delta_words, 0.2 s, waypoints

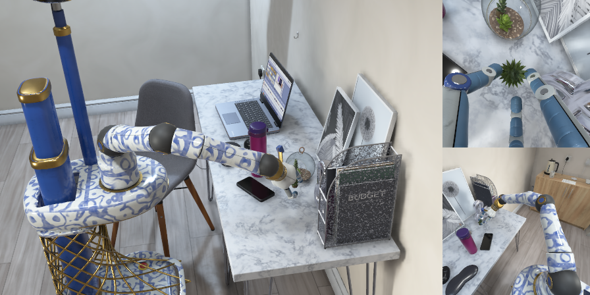R 191 1094 1541, 40 69 60, 80 6 -60, 44, tips 0 -30 149, 13 15 156, -34 20 147. Camera 1180, -3 52 85, 100 6 0

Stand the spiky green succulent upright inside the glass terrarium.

R right 2 up 2 away 38 tipaway 2 ccw 11 tipright 4 close 14t500504498i497495499m500500500
